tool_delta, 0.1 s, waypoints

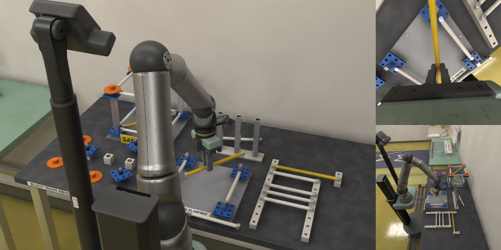R 49 932 1203, 7 99 -10, 50 -12 -86, 11. Base. Camera 1032, -1 54 84, 100 2 0

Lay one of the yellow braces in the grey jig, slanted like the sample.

R460492526499498506489 B500499500
